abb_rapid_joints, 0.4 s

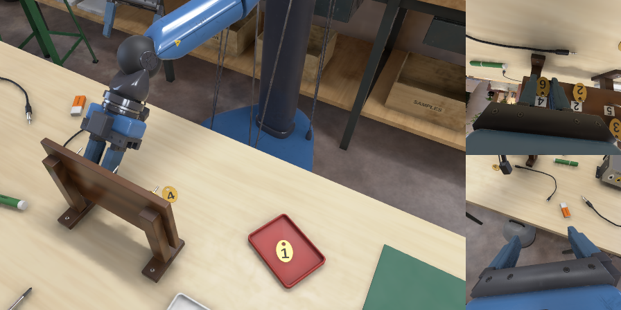R joints -22 -10 118 0 -62 160, 491 -51 111, 66 26 -71, 57 -79 24, 94. L joints -6 33 50 -21 -37 28, 779 185 62, 74 13 -66, -18 98 0, 27. Torso joints 789. Base. Camera 918 618 574, -50 -42 -76, -64 77 0
T_ROB_R: MoveAbsJ [-21.9,-10.4,117.8,0.0,-62.3,160.4], vmax, fine, tool0;
T_ROB_R: g_MoveTo 94.0;
T_ROB_L: MoveAbsJ [-6.5,32.6,49.9,-21.2,-36.8,28.3], vmax, fine, tool0;
T_ROB_L: g_MoveTo 27.4;
Set_torso [789.1];
Set_base [0.0,0.0,0.0];

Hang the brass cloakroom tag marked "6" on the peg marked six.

T_ROB_L: MoveAbsJ [-6.8,30.6,53.7,-20.7,-38.7,27.7], vmax, fine, tool0;
T_ROB_L: g_MoveTo 23.4;
Set_base [0.1,0.0,0.0];
